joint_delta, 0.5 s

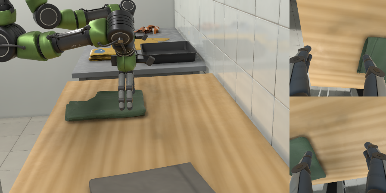R joints 22 -4 106 41 -101 95, 435 -284 123, 1 0 -100, -31 -95 0, 126, tips 0 -76 146, 12 74 147, -12 74 147. L joints 10 13 82 40 -107 78, 529 233 102, 0 -1 -100, -16 -99 1, 126, tips 0 75 146, 12 -74 147, -12 -74 147. Torso joints 727. Base. Camera 253 -1423 500, 19 93 -31, 98 -21 -5

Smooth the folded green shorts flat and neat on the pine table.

done
